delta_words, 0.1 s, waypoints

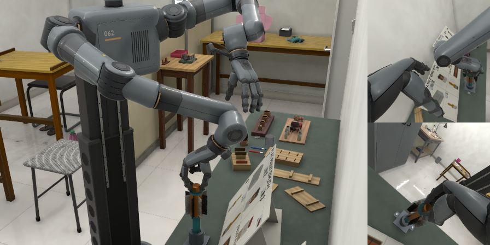R 29 661 1054, 0 100 0, -97 1 25, 20, tips 17 28 124, 25 64 125, 6 64 125, -13 41 59. L 167 451 1206, -14 99 -8, -46 0 89, 96, tips 17 13 122, 29 -106 123, 6 -107 125, -18 -107 121. Base. Camera 885, -1 39 92, 100 1 0

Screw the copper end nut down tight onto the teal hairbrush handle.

R away 1 cw 43 close 15t501511497i500496499m500494498r500501498 L right 0 B500500500
